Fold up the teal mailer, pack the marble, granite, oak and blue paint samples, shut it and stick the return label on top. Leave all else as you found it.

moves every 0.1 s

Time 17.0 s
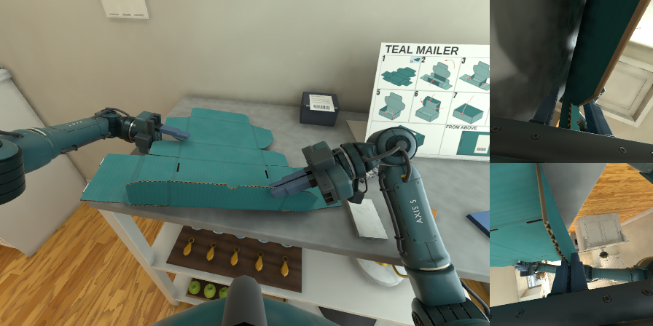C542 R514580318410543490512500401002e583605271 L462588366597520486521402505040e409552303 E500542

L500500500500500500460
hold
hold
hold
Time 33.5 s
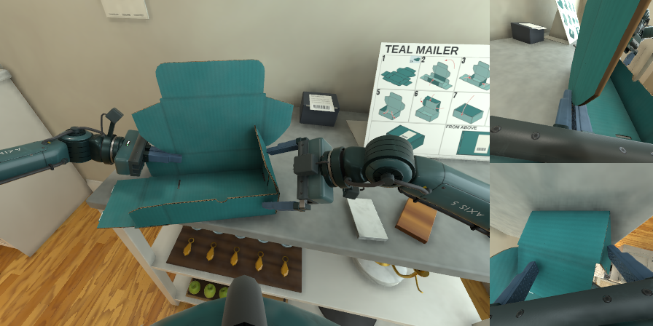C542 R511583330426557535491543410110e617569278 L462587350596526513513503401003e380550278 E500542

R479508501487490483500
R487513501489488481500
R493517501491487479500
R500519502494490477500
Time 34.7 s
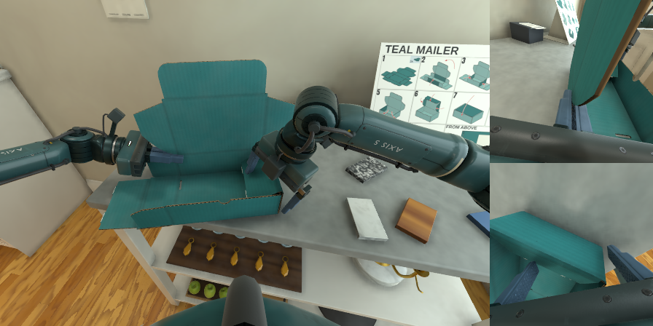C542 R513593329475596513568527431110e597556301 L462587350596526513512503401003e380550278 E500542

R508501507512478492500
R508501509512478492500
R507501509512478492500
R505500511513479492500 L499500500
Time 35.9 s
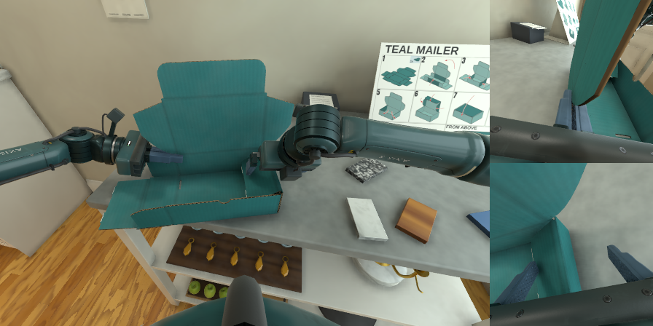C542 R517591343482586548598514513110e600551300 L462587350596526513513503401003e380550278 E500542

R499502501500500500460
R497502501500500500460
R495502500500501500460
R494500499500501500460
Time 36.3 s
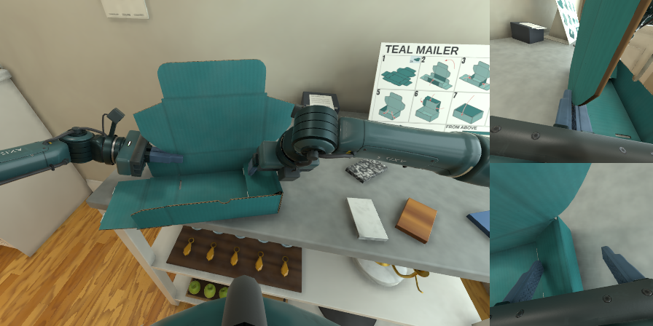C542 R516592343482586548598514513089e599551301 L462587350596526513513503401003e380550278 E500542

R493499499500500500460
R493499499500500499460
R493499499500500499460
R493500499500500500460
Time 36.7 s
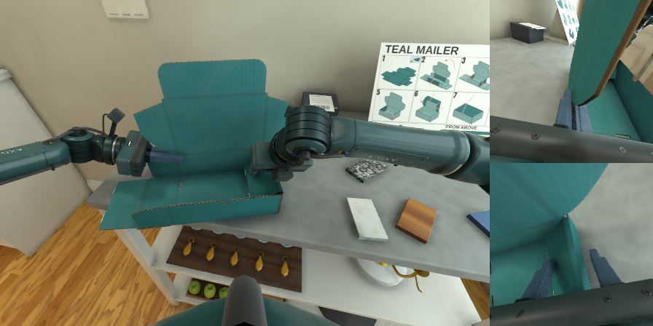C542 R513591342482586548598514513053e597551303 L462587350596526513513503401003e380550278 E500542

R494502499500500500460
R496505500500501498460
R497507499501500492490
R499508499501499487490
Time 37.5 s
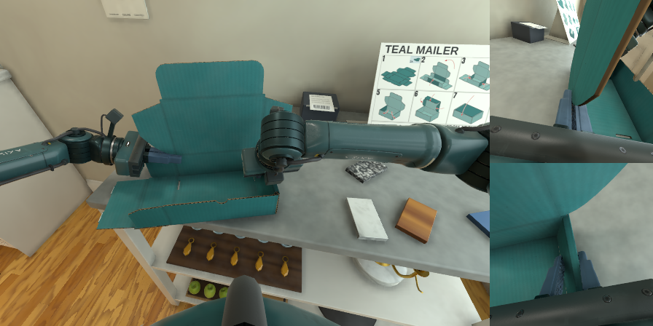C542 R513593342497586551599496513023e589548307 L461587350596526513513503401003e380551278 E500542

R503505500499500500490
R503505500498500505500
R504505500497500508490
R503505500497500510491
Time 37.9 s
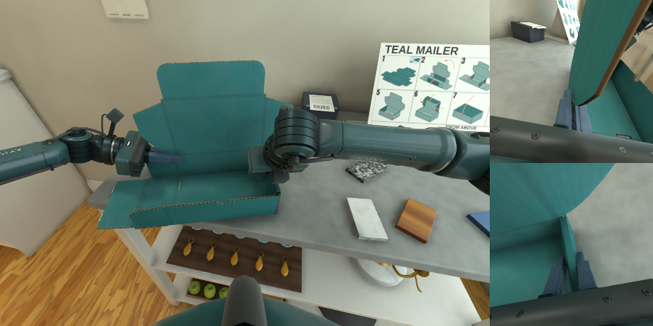C542 R514593343488586550599506513017e595550304 L462587350595527513513503401003e380550278 E500542

R502505500498501507492
R502505500499501502492
R501505500500500495493
R501506500500500489493
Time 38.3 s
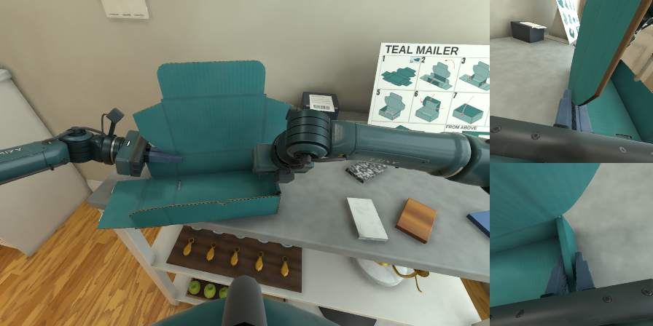C542 R514593343484585549598512513014e597551302 L462587350595527513513503401003e380550278 E500542

R501506500500501489493
R501506500500501491500
hold
hold
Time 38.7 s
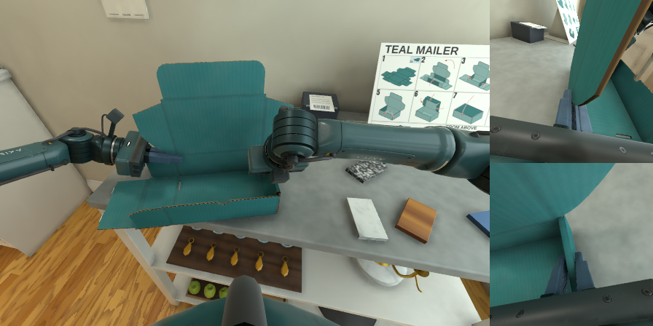C542 R514593343492586550599502512013e593549305 L462587350596526513513503401003e380550278 E500542

hold
R499506499500500492500
R497506499501500489500
R498506499500500495500
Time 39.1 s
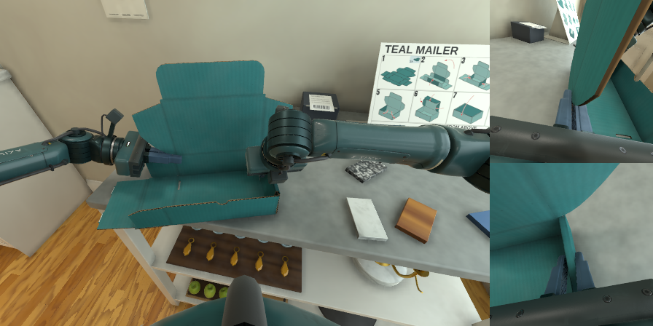C542 R514593343495586551599499513014e591549306 L461587350596526513513503401003e380551278 E500542

R500505500499500503500
R501505500498500508500
R501505500498500510495
R500505500498500509495
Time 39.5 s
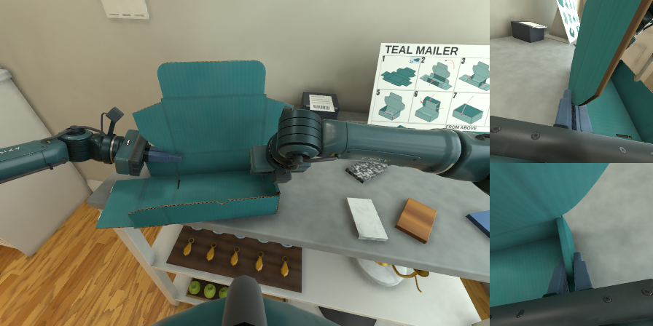C542 R514593343487586550599508512010e596550304 L462587350595528513513503401003e380550278 E500542

R500505500498500505495
R500505500499500499495
R500506500500500494500
R499506500499500495500
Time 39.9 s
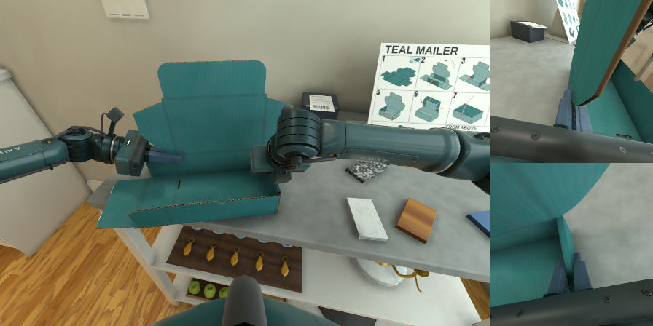C542 R515593343491586550599503512009e594549304 L462587350595527513513503401003e380550278 E500542

R499506500499500496500
hold
hold
hold
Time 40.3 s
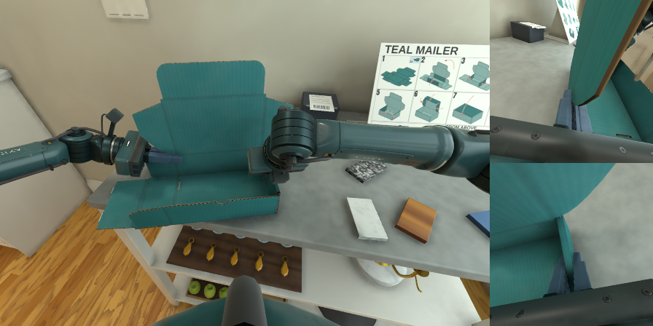C542 R515593343493586551599500513009e593549305 L462587350595527513513503401003e380550278 E500542

R500509499499500499509
R500513499
R500517499
R500519499
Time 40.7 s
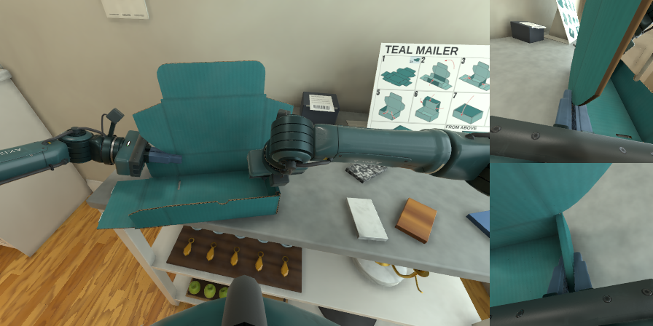C542 R515595343493586551599500513010e593550305 L462587350595527513513503401003e380550278 E500542

R500519499
R499519499
R499518499
R499518499
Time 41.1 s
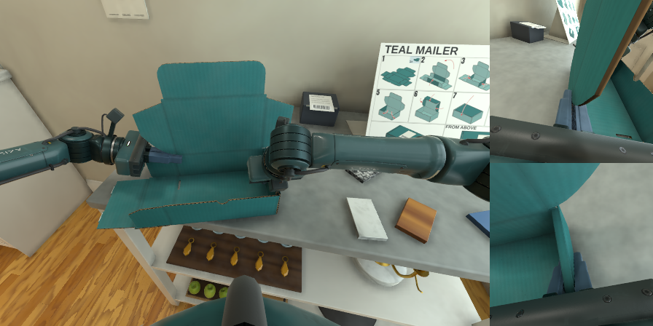C542 R515599343493586550599500513010e593552305 L462587350595527513513503401003e380550278 E500542

hold
hold
R499514500
hold
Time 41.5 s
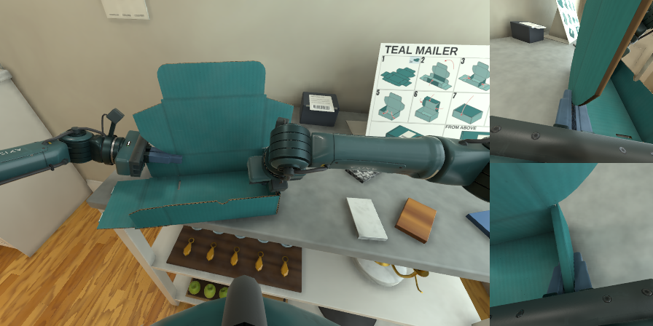C542 R515599343493587549599500513010e593552305 L462587350595527513513503401003e380550278 E500542

hold
R499516500
R499518500
R499519500
hold
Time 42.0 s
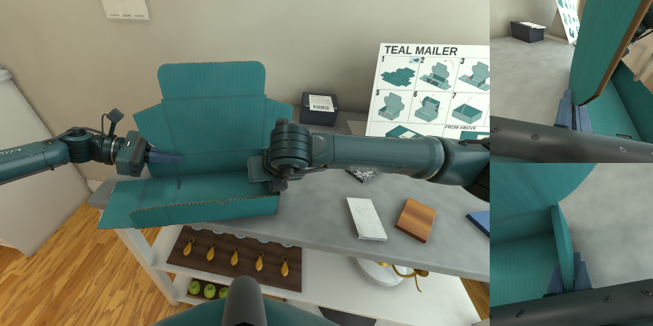C542 R515600343493587549599500513010e593552305 L462587350595527513513503401003e380550278 E500542

hold
hold
hold
R499509500501500499490 L501499501500501499540
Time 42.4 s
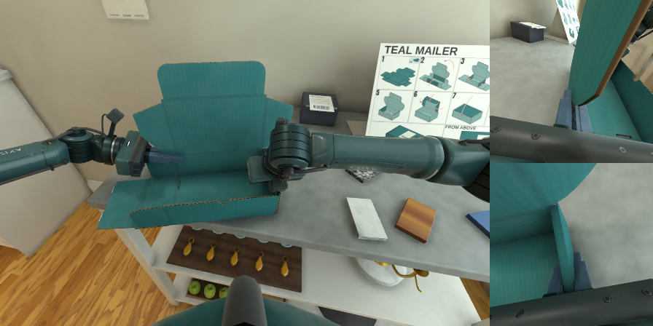C542 R515600343493587549599500513009e593552305 L462587350595527513513503401003e380550278 E500542

R499502500 L501499501500501499540
R499500500502500500500 L500500501501500500540
L496500500501500500540
L484504498499500503534e496493495
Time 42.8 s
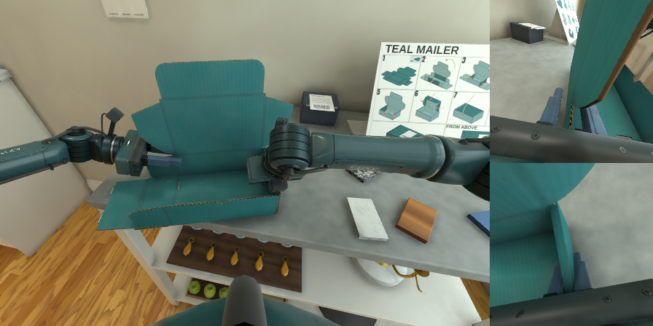C542 R515599342494587549599500513009e592552305 L462586350596526513512504401033e380550277 E500542

L471509496497499505500
L466510492498499506500
L470511486498499505500
L480509475
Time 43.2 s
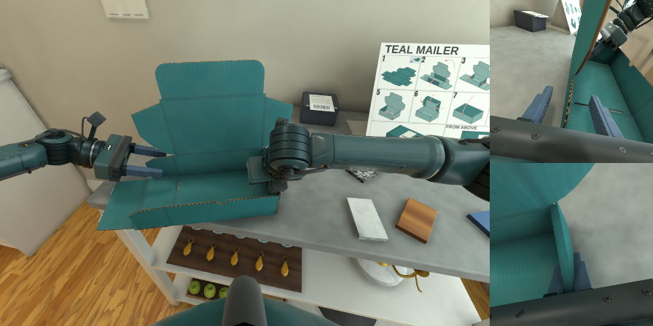C542 R515599342494587549599500513009e592552305 L449590346593534513513501401058e376548272 E500542

L491507466
L507504466500497500500
L522502472500494500500
L534501481499491500500
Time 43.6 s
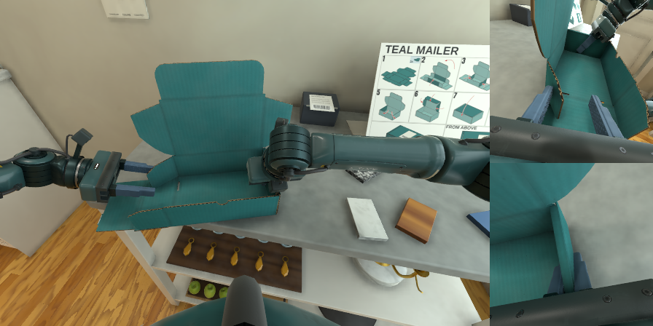C542 R515599342493587549599500513009e593552305 L451592334592534518518501402058e371547260 E500542

R500500501 L539501491499489500500
L539501502500488500500e504498511
L539500512500489500500e508500521
L533499523500492500500e512501529
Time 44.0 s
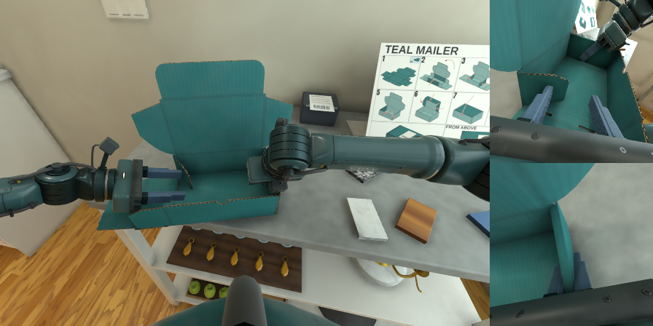C542 R515599342494587550599500513009e592552305 L467592334588535532534501406058e372547263 E500542

L525500528500495500500
L513500521
L502500507
L485500489500502500500
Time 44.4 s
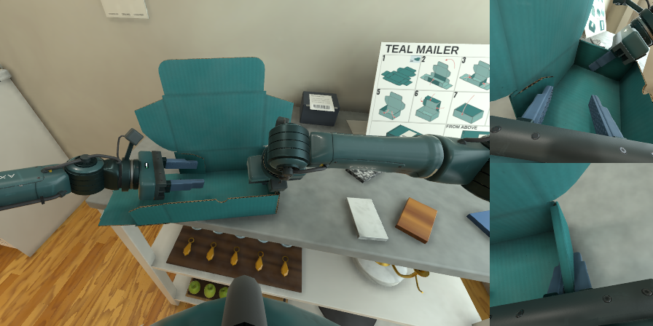C542 R515599343495587550599500511009e592552305 L473592341587535536538501408058e376547271 E500542

L469500475500506500500
L455500472500509500500
L449499475500512500500
L446499478500514500500
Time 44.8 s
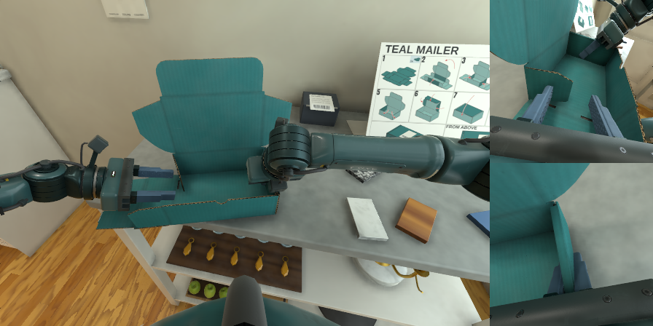C542 R514599342494587550599500513009e592552305 L457592331590535526528501404058e370546258 E500542

L449498476500513500500
L461499467500509500500
L475499457500506500500
L490500449
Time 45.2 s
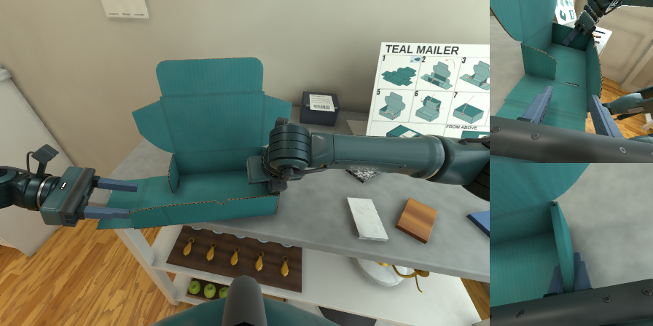C542 R514599342494587549599500513009e592552305 L441591318593535514515501401058e367544244 E500542

L501500446
L512502448
L521503458
L525503485
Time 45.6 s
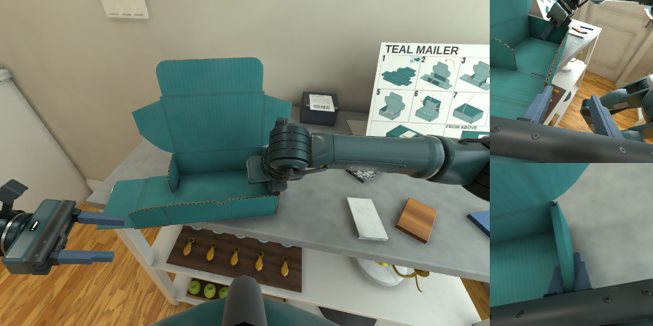C542 R514599342494587550599500513009e592552305 L445591297593535514514501401058e367540229 E500542

L524502513
L516501533
L510500540
L516499537
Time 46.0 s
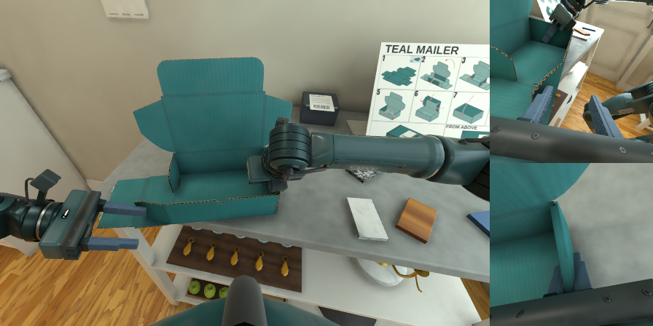C542 R515599342494587549599500512009e592552305 L452592307593535513513501401058e367543241 E500542

L528500528e506506540
L538500514
L542500502
L540500487
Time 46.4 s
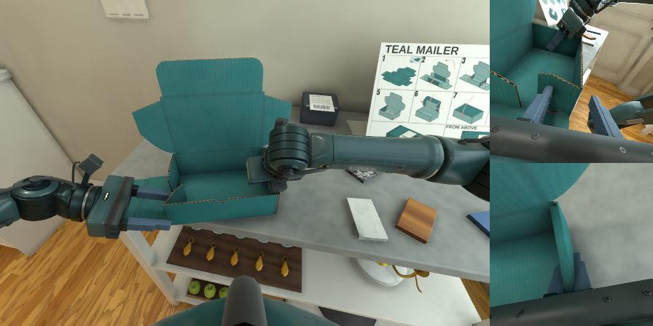C542 R514599342494587549599500513009e592552305 L466592314593535513513501401058e369546255 E500542

L534500480
L520500484
L505500494
L484500506
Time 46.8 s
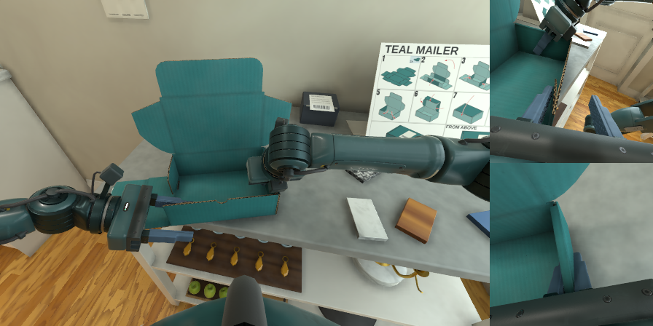C542 R514599342493587549599500513009e592552305 L475592309593535513514501401058e370547257 E500542

L468499513
L456498514
L455497510
L470498506
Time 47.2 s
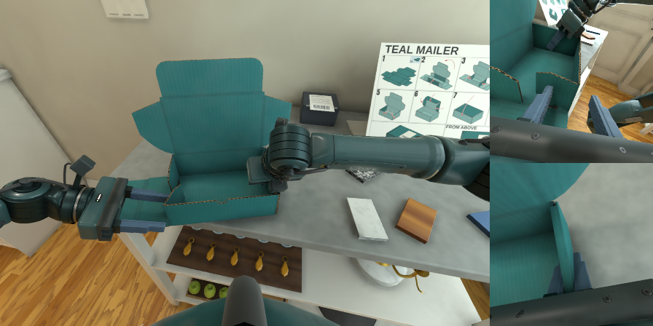C542 R514599342493587549599500513009e592552305 L459591314593535513514501401058e368545249 E500542

L489499502
hold
hold
hold
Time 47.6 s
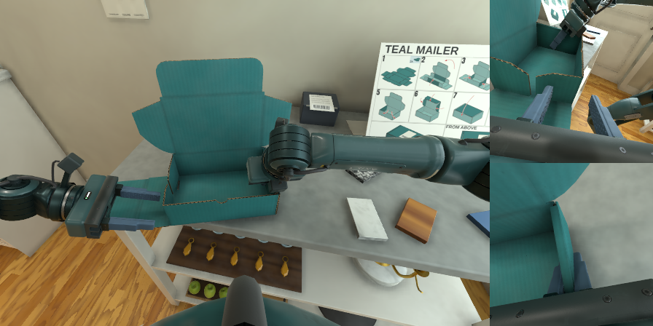C542 R514599342493587549599500513009e592552305 L457591314593535513514501401058e368545248 E500542

hold
hold
hold
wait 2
Le501505498
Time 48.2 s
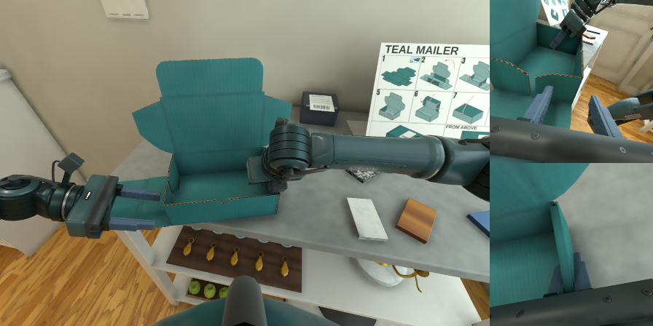C542 R514599342493587549599500513009e592552305 L457591314593535513514501401058e368545248 E500542

hold
Le501508496
hold
Le501507497
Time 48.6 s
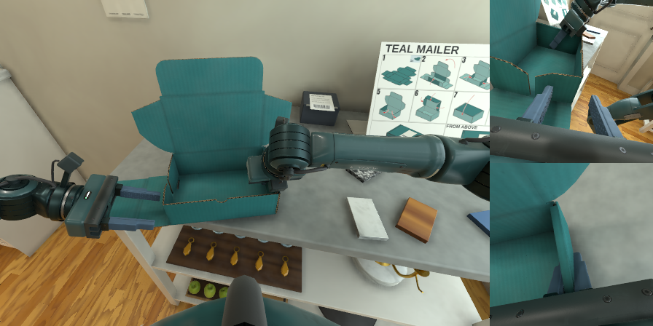C542 R514599342493587549599500513009e592552305 L457591314593535513513501401058e368547247 E500542

hold
Le501508497
hold
Le501509497
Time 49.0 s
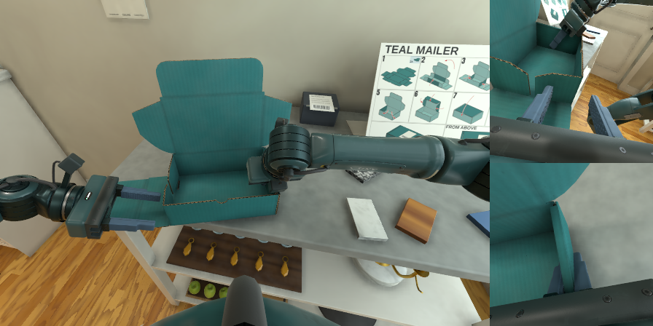C542 R514599342493587549599500513009e592552305 L457591314593535513513501401058e368550246 E500542

hold
Le501510496
Le501510496
Le502513496
